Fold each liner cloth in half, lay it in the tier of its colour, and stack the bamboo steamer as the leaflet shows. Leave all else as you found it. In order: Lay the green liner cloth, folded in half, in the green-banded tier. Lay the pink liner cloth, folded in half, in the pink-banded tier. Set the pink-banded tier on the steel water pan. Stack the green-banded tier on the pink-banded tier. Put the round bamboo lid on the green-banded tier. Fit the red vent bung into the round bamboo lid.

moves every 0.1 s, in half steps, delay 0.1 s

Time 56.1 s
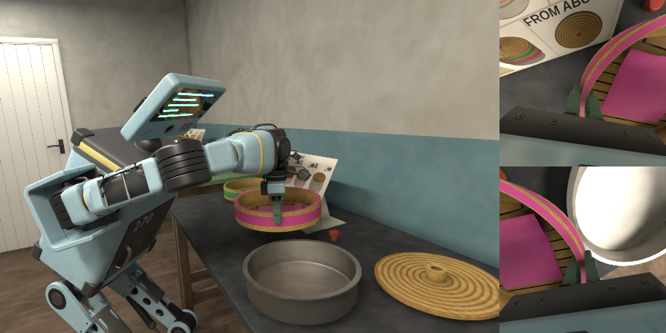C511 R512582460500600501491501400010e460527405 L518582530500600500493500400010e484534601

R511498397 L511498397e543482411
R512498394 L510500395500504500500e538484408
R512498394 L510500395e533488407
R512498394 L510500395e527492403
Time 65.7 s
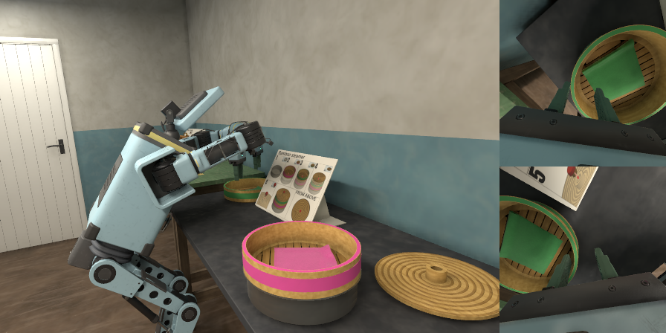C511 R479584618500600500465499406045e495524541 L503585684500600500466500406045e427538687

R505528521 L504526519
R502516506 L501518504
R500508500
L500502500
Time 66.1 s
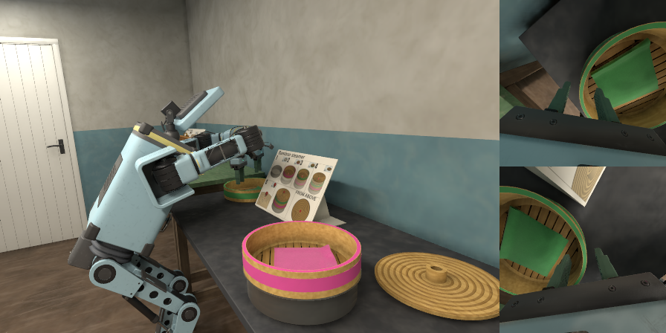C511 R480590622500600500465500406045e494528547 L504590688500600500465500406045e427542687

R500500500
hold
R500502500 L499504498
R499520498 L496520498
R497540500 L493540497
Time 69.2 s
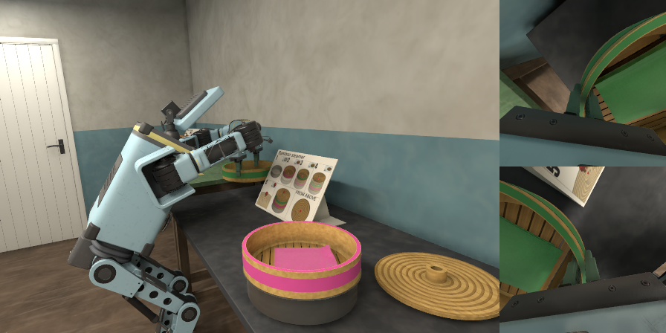C511 R479578622500600500466500406010e493524546 L502578689499600500466500406010e427537686

R493426517500474500500 L438426509500476497500
R493452525500468500500 L419450505500468497500
R499470520501464502500 L414470492500466500500
R504478509501462502500 L418478469500466500500
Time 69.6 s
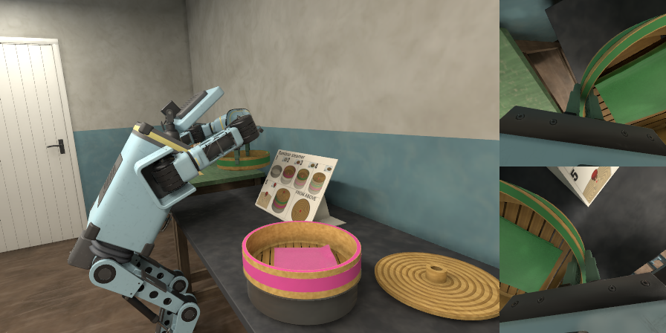C511 R478565624501600499484499401010e490519548 L488565693500600500487500401010e416530693

R515482490501462502500 L427480444500466500500
R523482474503462500500 L436478422497466500500e454486518
R529480458503462500500 L445478404497466500500e469480507
R534480447503462500500 L450480393498468501500e481480501
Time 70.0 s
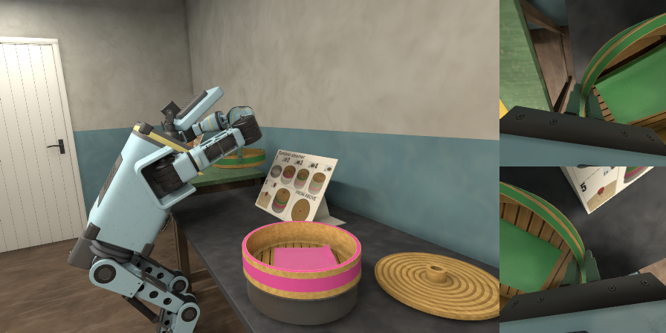C511 R483561617500600499512499401010e492519543 L472562686500600501515501401010e402529701

R533482443503462500500 L452480389498468501500e491480497
R533482443501462502500 L453480391498466501500e495476493
R532482444500462500500 L455482393500466500500e502472489
R528482446500464500500 L458484398500468500500e507470485
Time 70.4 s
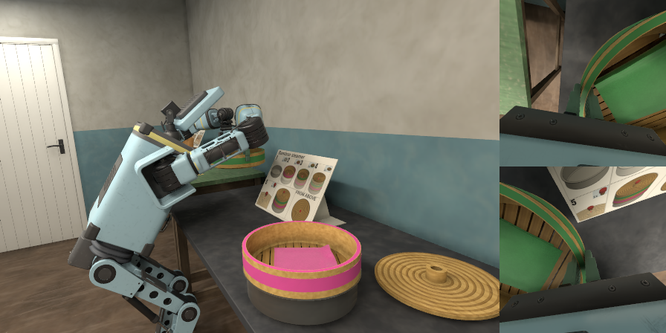C511 R491558602499600500539500408010e498520529 L462558666500600500540500408010e397526701

R521486456500472500500 L466486416500474500500
R514488468500480500500 L477488438498482501500
R509492484499490498500 L487494468498490501500
R502496496
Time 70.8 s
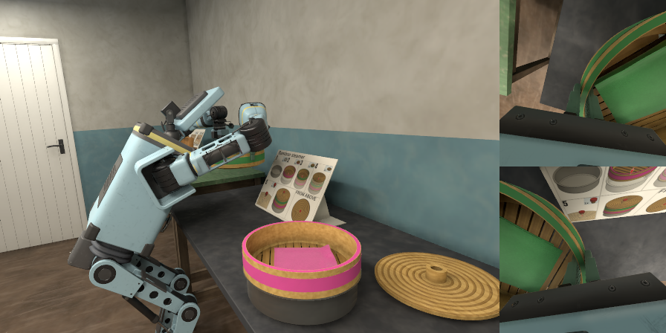C511 R495556593499600500556501417010e500522520 L455556651500600500556500417010e398521699

hold
hold
hold
B500497496
B500493490
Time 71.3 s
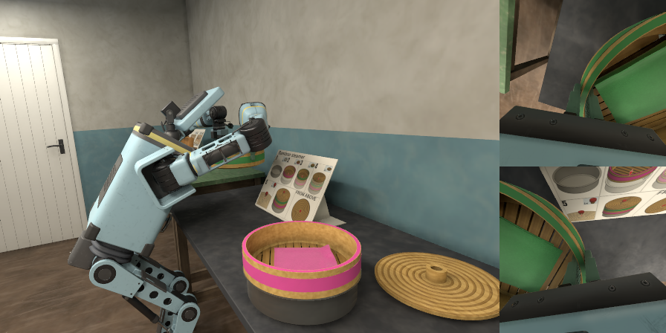C511 R496556593499600500556500417010e500522519 L455556651500600500557500418010e398520699

B500489483
B499484477
B499480470
B499476464
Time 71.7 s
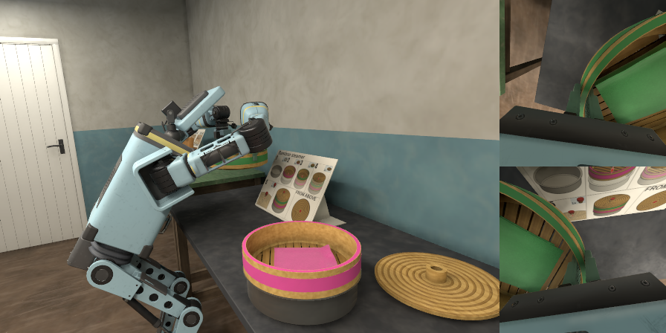C511 R499556584499600500552500415010e499522509 L461556643500600499553499415010e406520694

B499473459
B499470455
B498467450
B498465447
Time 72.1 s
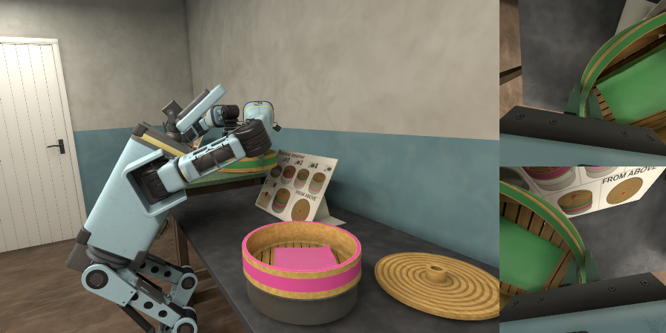C511 R504556558499600500542500409010e496522485 L474556622500600499543500409010e426520679

B498464445
B498463443
B497462443
B497462444
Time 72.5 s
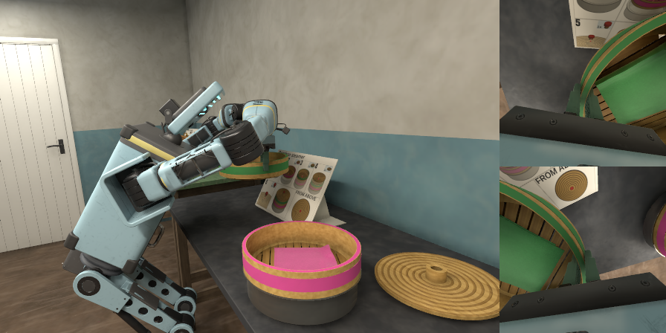C511 R507556523499600500526500403010e487522451 L488556590500600500527500404010e450520654

B498464445
B498465446
B498467449
B498469453
